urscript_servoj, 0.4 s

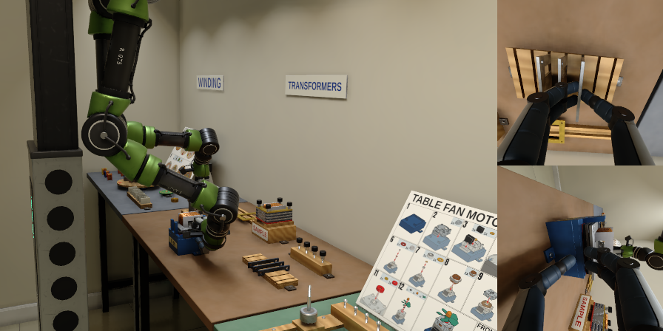R joints 13 -21 84 32 -74 -116, 263 -73 886, 0 95 -31, 0 31 95, 13, tips 0 -15 145, 12 14 146, -12 14 146. L joints -2 -8 92 -40 -87 -84, 403 280 901, 0 0 -100, 0 100 0, 0, tips 0 7 145, 12 -8 146, -12 -8 146. Torso joints 832. Base. Camera -216 -1375 1340, 43 88 -17, 90 -44 2
servoj([0.2317, -0.3699, 1.4700, 0.5672, -1.2938, -2.0183]) # right
rq_move(230) # right
set_thumb([0.000, -0.015, 0.145]) # right
set_index([0.012, 0.014, 0.146]) # right
set_middle([-0.012, 0.014, 0.146]) # right
servoj([-0.0342, -0.1413, 1.6092, -0.6983, -1.5121, -1.4741]) # left
rq_move(255) # left
set_thumb([0.000, 0.007, 0.145]) # left
set_index([0.012, -0.008, 0.146]) # left
set_middle([-0.012, -0.008, 0.146]) # left
set_torso([0.832])
set_base([0.000, 0.000, 0.0000])

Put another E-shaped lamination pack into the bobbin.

servoj([0.1667, -0.3747, 1.4716, 0.5844, -1.2594, -1.9686]) # right
rq_move(229) # right
set_index([0.012, 0.014, 0.147]) # right
set_middle([-0.012, 0.014, 0.147]) # right
servoj([-0.0346, -0.1614, 1.8208, -0.7017, -1.6589, -1.5979]) # left
set_thumb([0.000, -0.023, 0.124]) # left
set_index([0.012, 0.018, 0.132]) # left
set_middle([-0.012, 0.016, 0.132]) # left
